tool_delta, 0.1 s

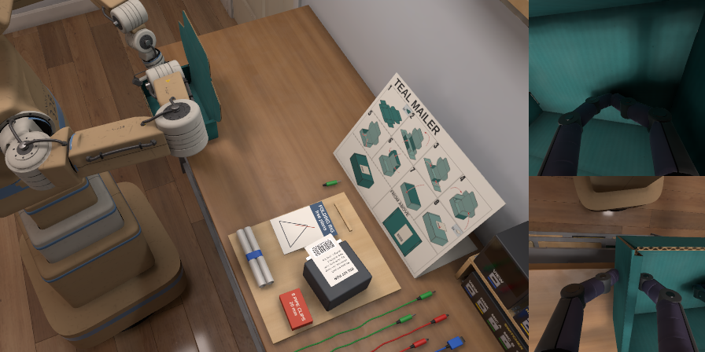R -251 1132 856, -6 99 15, -39 -16 91, 3, tips 0 -3 144, 0 16 145. L -275 1155 1036, 32 94 -13, -33 24 91, 0, tips 0 -1 142, 0 -10 145. Base. Camera 1910, -1 84 55, 100 1 0

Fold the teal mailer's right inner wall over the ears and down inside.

R499504498499500500497t500524484i500472485 L504502509499501501500t500476484i500544469
